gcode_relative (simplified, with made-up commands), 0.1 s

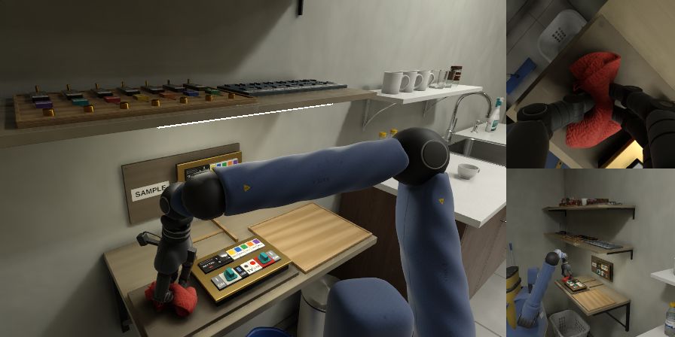R 374 323 47, 7 16 -98, 92 -38 0, 13, tips 0 -6 174, 15 28 179, -15 31 176. Base. Camera -209 233 602, 91 -17 -38, -17 -98 2

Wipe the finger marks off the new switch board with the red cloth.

G91 G1 X10.3 Y6.8 Z0.1 A0.0 B0.0 C0.0 S0.0
